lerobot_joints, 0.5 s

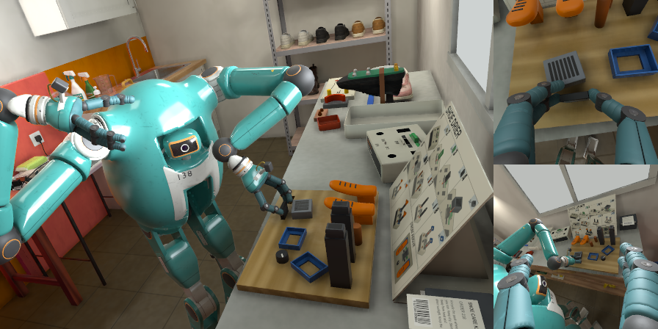R joints 37 67 48 137 -63 85 -53, 295 -225 445, 54 76 -37, 68 -65 -34, 126, tips 0 -75 146, 12 74 147, -12 74 147. L joints 100 36 -100 128 -129 98 41, 399 96 59, 56 25 -79, 25 -96 -13, 37, tips 0 27 145, 12 -25 146, -12 -29 146. Torso joints 469. Base. Camera 1030 -527 644, -69 57 -44, 70 69 -20
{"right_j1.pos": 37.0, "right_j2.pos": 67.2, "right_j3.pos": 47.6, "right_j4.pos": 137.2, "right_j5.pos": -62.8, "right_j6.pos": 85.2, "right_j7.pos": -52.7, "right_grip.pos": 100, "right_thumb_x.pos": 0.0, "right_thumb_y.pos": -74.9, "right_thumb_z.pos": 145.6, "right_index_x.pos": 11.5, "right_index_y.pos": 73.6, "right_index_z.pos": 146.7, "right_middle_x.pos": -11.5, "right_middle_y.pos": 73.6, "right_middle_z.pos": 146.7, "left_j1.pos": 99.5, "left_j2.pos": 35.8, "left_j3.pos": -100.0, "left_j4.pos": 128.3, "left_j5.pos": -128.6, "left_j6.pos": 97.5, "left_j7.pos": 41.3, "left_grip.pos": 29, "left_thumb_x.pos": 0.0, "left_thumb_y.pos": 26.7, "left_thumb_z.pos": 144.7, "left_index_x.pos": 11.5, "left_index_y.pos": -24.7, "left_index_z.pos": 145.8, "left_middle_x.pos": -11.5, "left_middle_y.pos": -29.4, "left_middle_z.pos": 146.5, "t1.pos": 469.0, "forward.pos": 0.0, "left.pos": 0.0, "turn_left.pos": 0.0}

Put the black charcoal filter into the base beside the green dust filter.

{"right_j1.pos": 37.0, "right_j2.pos": 67.2, "right_j3.pos": 47.6, "right_j4.pos": 137.2, "right_j5.pos": -62.8, "right_j6.pos": 85.2, "right_j7.pos": -52.7, "right_grip.pos": 100, "right_thumb_x.pos": 0.0, "right_thumb_y.pos": -74.9, "right_thumb_z.pos": 145.6, "right_index_x.pos": 11.5, "right_index_y.pos": 73.6, "right_index_z.pos": 146.8, "right_middle_x.pos": -11.5, "right_middle_y.pos": 73.6, "right_middle_z.pos": 146.8, "left_j1.pos": 103.0, "left_j2.pos": 38.3, "left_j3.pos": -96.0, "left_j4.pos": 130.8, "left_j5.pos": -123.3, "left_j6.pos": 99.0, "left_j7.pos": 39.6, "left_grip.pos": 14, "left_thumb_x.pos": 0.0, "left_thumb_y.pos": 22.2, "left_thumb_z.pos": 144.4, "left_index_x.pos": 11.5, "left_index_y.pos": -21.4, "left_index_z.pos": 145.8, "left_middle_x.pos": -11.5, "left_middle_y.pos": -22.0, "left_middle_z.pos": 145.9, "t1.pos": 469.1, "forward.pos": -0.2, "left.pos": -0.1, "turn_left.pos": 0.0}
